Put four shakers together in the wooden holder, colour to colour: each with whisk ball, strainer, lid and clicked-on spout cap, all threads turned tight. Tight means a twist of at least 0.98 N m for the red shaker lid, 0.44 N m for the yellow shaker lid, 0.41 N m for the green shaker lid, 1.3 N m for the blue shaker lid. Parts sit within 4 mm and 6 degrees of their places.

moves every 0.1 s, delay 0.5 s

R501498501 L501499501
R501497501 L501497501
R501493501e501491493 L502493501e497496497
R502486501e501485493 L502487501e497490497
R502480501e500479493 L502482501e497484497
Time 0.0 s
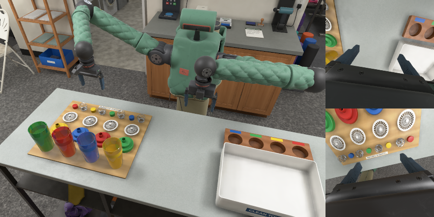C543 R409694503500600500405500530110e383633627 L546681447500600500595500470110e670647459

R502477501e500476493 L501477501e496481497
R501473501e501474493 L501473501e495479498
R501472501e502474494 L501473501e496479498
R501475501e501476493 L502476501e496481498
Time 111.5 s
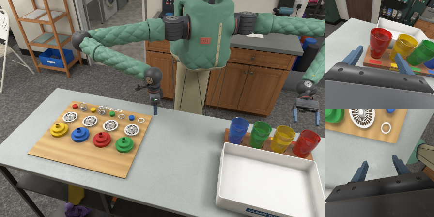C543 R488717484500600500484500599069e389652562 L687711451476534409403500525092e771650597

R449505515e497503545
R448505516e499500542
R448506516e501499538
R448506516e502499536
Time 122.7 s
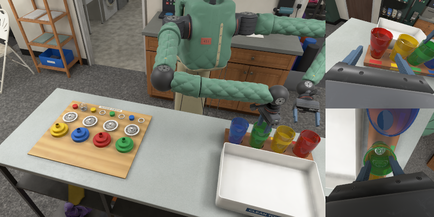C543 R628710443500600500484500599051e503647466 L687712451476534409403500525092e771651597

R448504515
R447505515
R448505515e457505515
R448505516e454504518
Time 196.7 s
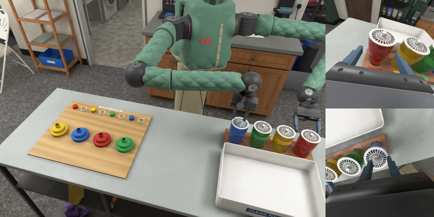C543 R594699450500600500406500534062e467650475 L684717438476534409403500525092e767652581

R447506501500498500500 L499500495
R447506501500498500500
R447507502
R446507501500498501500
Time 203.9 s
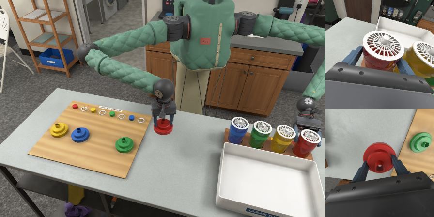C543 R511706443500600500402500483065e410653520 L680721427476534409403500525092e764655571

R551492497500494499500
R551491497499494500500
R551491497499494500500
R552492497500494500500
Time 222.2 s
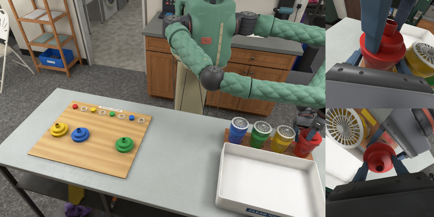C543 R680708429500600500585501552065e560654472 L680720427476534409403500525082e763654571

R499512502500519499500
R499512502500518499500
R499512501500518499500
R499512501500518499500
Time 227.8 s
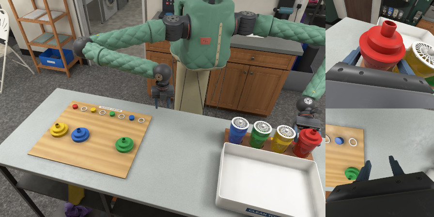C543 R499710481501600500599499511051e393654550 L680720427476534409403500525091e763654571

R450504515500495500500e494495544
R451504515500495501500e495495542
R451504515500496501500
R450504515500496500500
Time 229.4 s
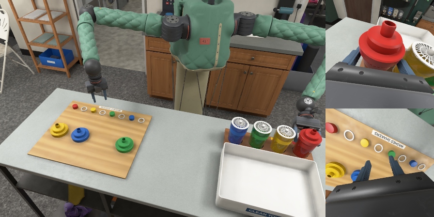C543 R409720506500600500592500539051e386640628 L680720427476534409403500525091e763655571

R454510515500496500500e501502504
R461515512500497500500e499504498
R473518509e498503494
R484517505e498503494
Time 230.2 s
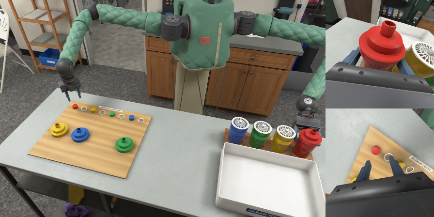C543 R370729517501600500587499549051e389639637 L680720427477534409403500525091e763655571

hold
hold
hold
R502498501 L502499501
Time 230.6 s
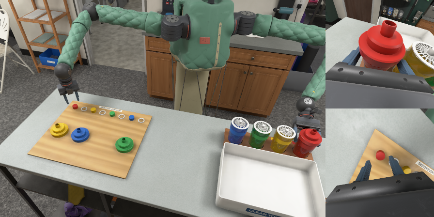C543 R368733518500600500587500549051e388640637 L680720427477534409403500525091e763655571

R503498501 L503499502
hold
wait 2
R501506501
R501514501
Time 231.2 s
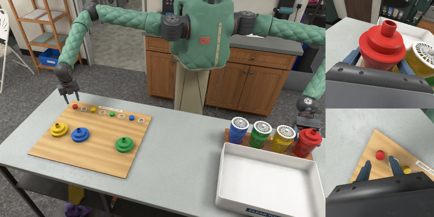C543 R368734517500600500587500549051e388640636 L680720427477534409403500525091e763655571

R501519501
R501521501e497505490
R501517501
R501511501
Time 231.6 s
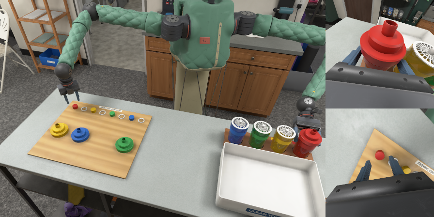C543 R368735517500600500587500549051e388640636 L680720427477534409403500525091e763655571

hold
R500500502
hold
R501498501500500500460
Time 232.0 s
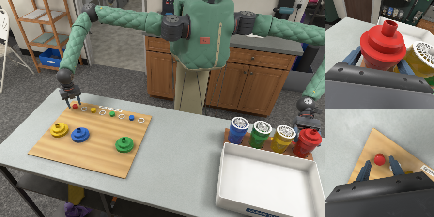C543 R368744517500600500587500549051e387641633 L680720427477534409403500525091e763655571

R501498501500500500460
R501498501500500500460
R500498501500500500460
R500498501499500500469
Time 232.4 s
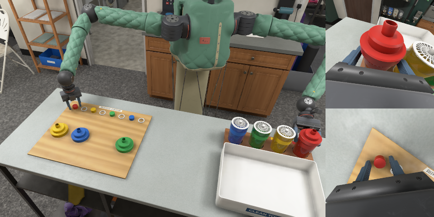C543 R368745518500600500587500549051e387641633 L680720427477534409403500525091e763655571

hold
R501493501
R501483501
R504470501e501499503
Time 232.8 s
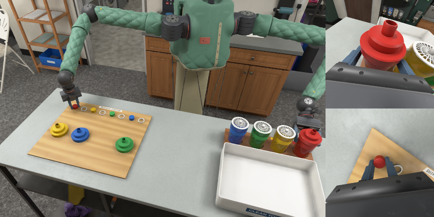C543 R368745517500600500587499549030e387641633 L680720427477534409403500525091e763655571

R510458499e502497507
R519454496e501498503
R529458493501499500500e500497500
R539466490500498500500e499497495
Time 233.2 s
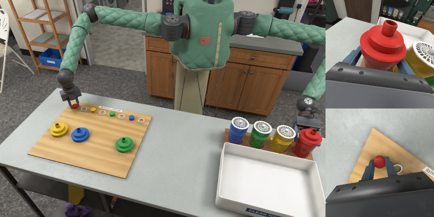C543 R368742517500600500587500549030e388640634 L680720427477534409403500525091e763655571

R545474488500496500500e498499490
R548480488500495500500e496502486
R550486488500495500500e495504482
R551490487500496500500e494502479
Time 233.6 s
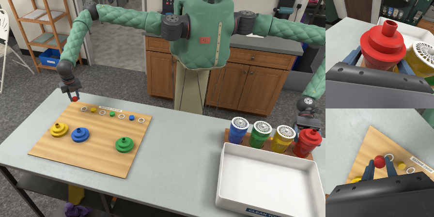C543 R376724515500600500587500550030e389639638 L681720427477534409403500525091e763655571

R552493487500496499500e494504475
R552492487500495499500e494503472
R553493487500495500500e494505467
R552493487500495500500e494506465
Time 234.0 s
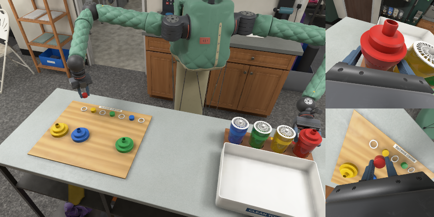C543 R397716509499600500583501555030e388639634 L680720427476534409403500525091e763655571

R551494487500495499500e494509464
R552493487500495499500
R553493487500495500500
R552494487500495500500
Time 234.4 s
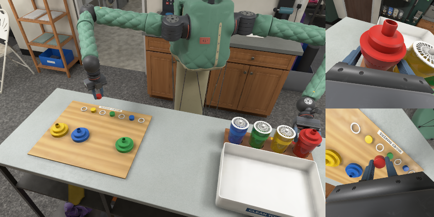C543 R419713503499600500579501561030e386640624 L680720427477534409403500525091e763655571

R551494487500495500500
R552493487500495500500
R552493488500495499500
R552493487500495499500
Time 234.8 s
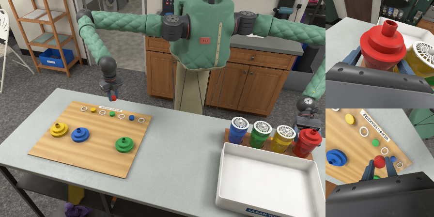C543 R442711497500600500574500567030e384643608 L680720427477534409403500525091e763655571

R551493487500495500500
R552493487500495500500
R551494488500496500500
R551493488499496500500
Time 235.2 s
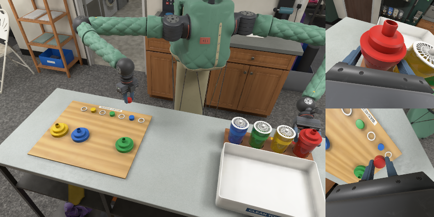C543 R464709490500600500569500572030e384647588 L680720427477534409403500525091e764655571

R552493487499495500500e522509438 Le499501496
R551493487500495500500e527506437
R551493487500495499500
R552494488500495499500
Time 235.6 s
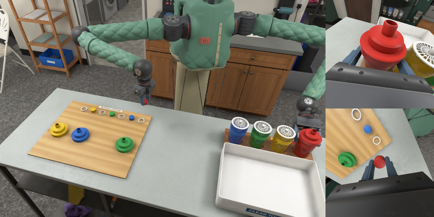C543 R487707484500600501564500577030e388652563 L680721427477534409403500525091e764655571

R552494488500495500500
R550493487500495500500e538506445
R552493487499495500500e541503446
R552493487499495500500
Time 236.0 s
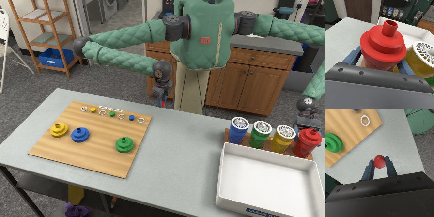C543 R509704477500600500558500582030e398655538 L680720427477534409403500525091e764655571

R552493487500495499500
R551493487500495499500
R551494487500495500500
R551494487499495500500e549500461
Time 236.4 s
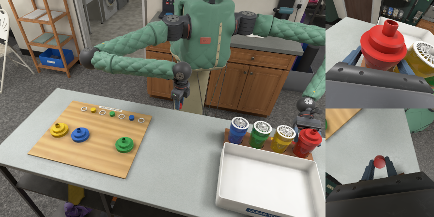C543 R532702471500600500551500586030e414657515 L681720427477534409403500525091e764655572

R551494487499495499500
R551493487500495499500
R549494487500496500500
R549494487499496500500
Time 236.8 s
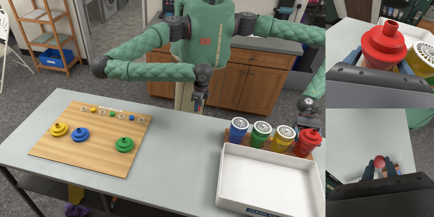C543 R554700465500600501545500589030e433659496 L681721427476534409403500525091e764655572

R549494487499495499500
R549493487500495499500e553497478
R549493487500495500500 Le496501491
R550493487499495500500
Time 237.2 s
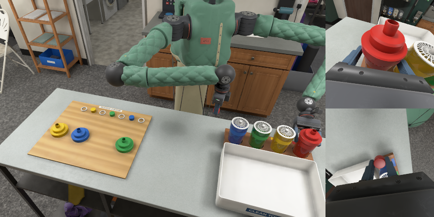C543 R577697458499600501538500592030e455658481 L681721427476534409403500525091e764655572

R549492487499495499500
R549494488500495499500
R549494487499495499500
R549494487499495499500
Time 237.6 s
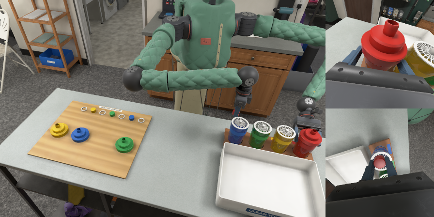C543 R600696452499600501531499595030e477656472 L681721427476534409403500525091e764655572

R549494487499496500500
R549494487499496500500
R550493487499495499500
R549493487500495499500
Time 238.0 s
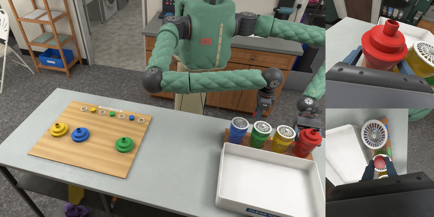C543 R622693446500600500524500597030e499654467 L681721427476534409403500525091e764654572

R549494486500495499500
R550496486499495499500
R549498486499495499500
R545501488499496500500
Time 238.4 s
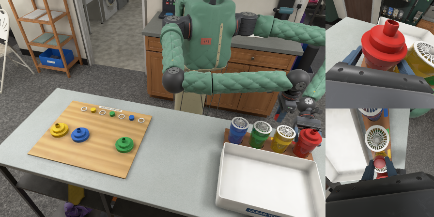C543 R645691439499600500517500599030e522651465 L681721427476534409403500525091e764654571

R537505490
R526508493
R513509496
R504508498
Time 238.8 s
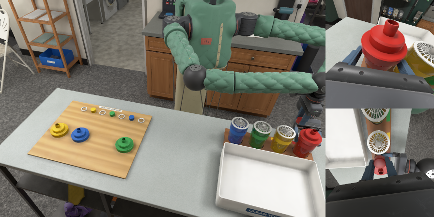C543 R668690433500600501509499600030e546648468 L681721427476534409403500525091e764654571

hold
hold
R499498501
hold
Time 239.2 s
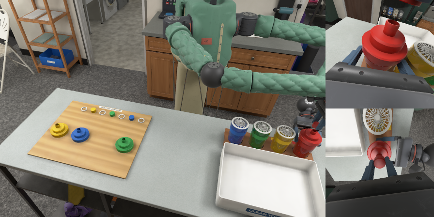C543 R681694429499600500508500600030e560649472 L681721427476534409403500525091e764654571

hold
hold
R496498502 L497498500
hold
